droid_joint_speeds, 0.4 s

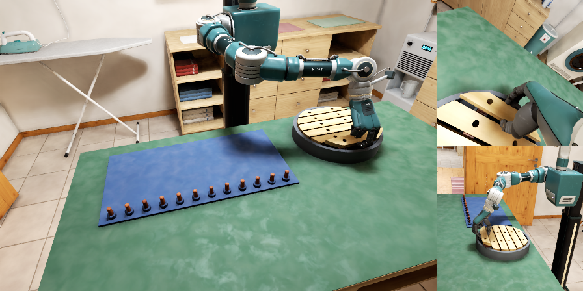R joints 85 -7 -90 65 62 -79 77, 577 218 81, -22 8 -97, 97 -3 -23, 31, tips 15 21 124, 24 67 126, 7 67 125, -10 43 56, -22 42 51. Torso joints 655. Base. Camera 1127 -379 586, -78 17 -61, 24 97 -4

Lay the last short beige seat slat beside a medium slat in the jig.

[-0.03, -0.05, -0.04, -0.06, -0.04, -0.01, -0.01, 0.83, 0.000, 0.000, 0.000, 0.000, 0.000, 0.000, 0.000, 0.000, 0.000, 0.000, 0.000, 0.000, 0.000, 0.000, 0.000, 0.000, 0.000, 0.000, 0.000]
